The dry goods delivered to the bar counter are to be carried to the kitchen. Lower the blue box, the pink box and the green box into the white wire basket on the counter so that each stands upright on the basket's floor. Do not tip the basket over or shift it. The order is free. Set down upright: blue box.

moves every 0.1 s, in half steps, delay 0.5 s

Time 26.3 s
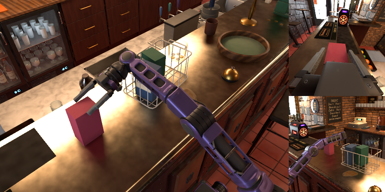C545 R437657398432535435431500572080e540650377

hold
R500500500
R500500500500500500478
hold
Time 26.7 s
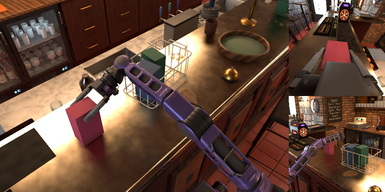C545 R434661395434539436431500572080e539651375

hold
hold
hold
hold
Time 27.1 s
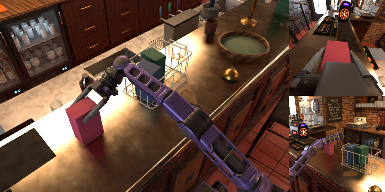C545 R434661395434539436431500572072e539651375

R500488500
R502472500500502500500
R515444506500508502500
R532422516500514502500
R547412536500520502500
R553414551500526500500
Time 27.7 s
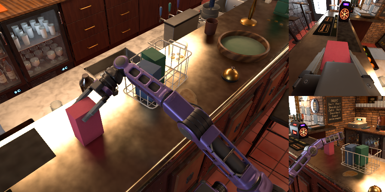C545 R434661395434540436431500572070e539652376

R558416557500528500500e545446476
R558420559500530500500
R557426563502530502500
R560426567502530502500
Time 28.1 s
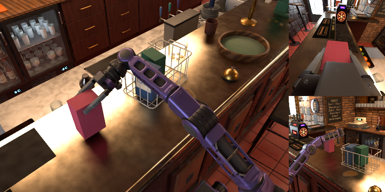C545 R439648399428539443438500578070e544643373

R562428566500530500500
R561430564498530500500
R559440565500528502500
R552452557502526502500
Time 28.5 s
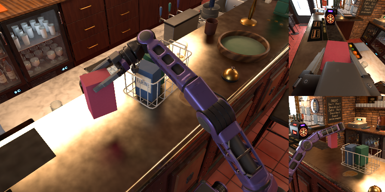C545 R452632412417540460457500590070e554632369

R538470541500518500500
R526480525500510502500
R512490513500506502500
R505494503
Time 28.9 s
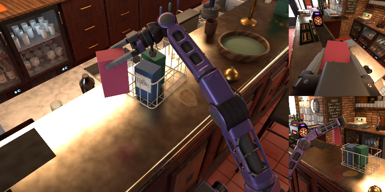C545 R465618426411540479477500597070e562628370

hold
hold
R511494507500502500500
R523492519500506500500
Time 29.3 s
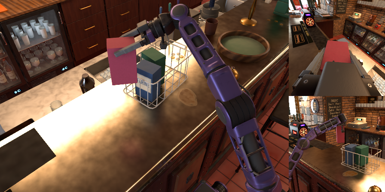C545 R470614433409539488487499599070e564626370

R540488539500512498500
R554486553500520498500
R566486568500524500500e516494502
R575484575500526500500e517498506
